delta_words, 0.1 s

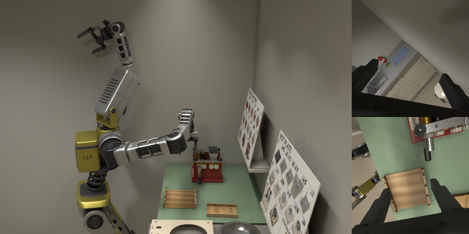R 53 733 1779, 0 100 0, 100 0 -4, 70. L -488 182 2007, -87 42 25, 49 75 45, 110. Base. Camera 1806, 0 29 96, 100 1 0

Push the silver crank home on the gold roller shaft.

R left 7 up 8 near 2 tipaway 0 L right 0
